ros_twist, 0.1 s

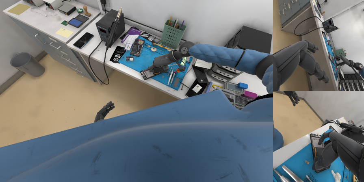R 452 -250 781, 0 0 -100, 44 90 0, 29, tips 17 15 108, 27 78 109, 6 44 75, -13 40 67. L 266 69 787, 24 -97 8, -91 -19 37, 96, tips 17 13 122, 29 -106 123, 6 -107 125, -18 -107 121. Head -15 66. Camera 104 -16 1371, 39 -10 -91, -26 -97 0

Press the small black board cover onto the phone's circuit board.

right_twist: {linear: {x: -0.019, y: 0.007, z: -0.009}, angular: {x: 0.00, y: 0.00, z: 0.31}}
right_gripper: {position: 0.030}
right_thumb: {thumb_x: 0.000, thumb_y: 0.000, thumb_z: 0.000}
right_index: {index_x: 0.000, index_y: 0.000, index_z: 0.000}
right_middle: {middle_x: 0.000, middle_y: 0.000, middle_z: 0.000}
right_ring: {ring_x: 0.000, ring_y: 0.000, ring_z: 0.000}
left_twist: {linear: {x: 0.000, y: 0.000, z: 0.000}, angular: {x: 0.00, y: 0.00, z: 0.00}}
left_gripper: {position: 0.096}
left_thumb: {thumb_x: 0.000, thumb_y: 0.000, thumb_z: 0.000}
left_index: {index_x: 0.000, index_y: 0.000, index_z: 0.000}
left_middle: {middle_x: 0.000, middle_y: 0.000, middle_z: 0.000}
left_ring: {ring_x: 0.000, ring_y: 0.000, ring_z: 0.000}
head: {pan: 0.00, tilt: 0.00}
